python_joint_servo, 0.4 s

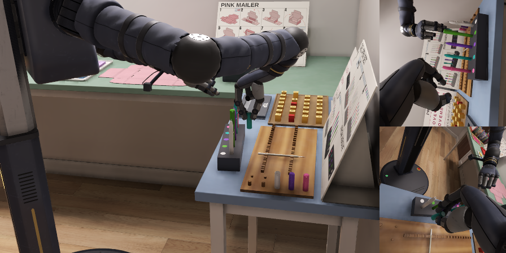R joints 62 69 -68 90 117 -91 -100, 432 -356 154, 1 0 -100, -47 88 0, 4, tips 15 37 124, 24 57 125, 7 57 125, -10 43 56, -22 41 51. L joints 44 29 -78 113 3 -29 4, 472 -92 130, 70 -31 -64, 7 93 -37, 9, tips 15 -30 124, 16 -64 125, 6 -44 74, -10 -41 66, -22 -39 59. Torso joints 734. Base. Camera -205 -1308 615, 40 83 -39, 89 -45 -5
right.servo_j([1.088, 1.197, -1.195, 1.564, 2.037, -1.593, -1.745])
right.gripper.move(0.004)
right.move_thumb(0.015, 0.037, 0.124)
right.move_index(0.024, 0.057, 0.125)
right.move_middle(0.007, 0.057, 0.125)
right.move_ring(-0.010, 0.043, 0.056)
right.move_little(-0.022, 0.041, 0.051)
left.servo_j([0.759, 0.510, -1.369, 1.980, 0.046, -0.515, 0.064])
left.gripper.move(0.009)
left.move_thumb(0.015, -0.030, 0.124)
left.move_index(0.016, -0.064, 0.125)
left.move_middle(0.006, -0.044, 0.074)
left.move_ring(-0.010, -0.041, 0.066)
left.move_little(-0.022, -0.039, 0.059)
torso.move(0.734)
base.move(0.000, 0.000, 0.000)

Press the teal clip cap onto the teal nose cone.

right.servo_j([1.186, 1.032, -1.208, 1.615, 2.022, -1.575, -1.531])
right.gripper.move(0.000)
right.move_thumb(0.016, 0.048, 0.120)
right.move_index(0.023, 0.051, 0.123)
right.move_middle(0.006, 0.051, 0.123)
right.move_little(-0.021, 0.041, 0.051)
left.servo_j([0.759, 0.510, -1.370, 1.978, 0.045, -0.513, 0.064])
left.move_thumb(0.016, -0.030, 0.124)
left.move_index(0.015, -0.063, 0.125)
left.move_middle(0.006, -0.043, 0.073)
left.move_little(-0.021, -0.040, 0.058)
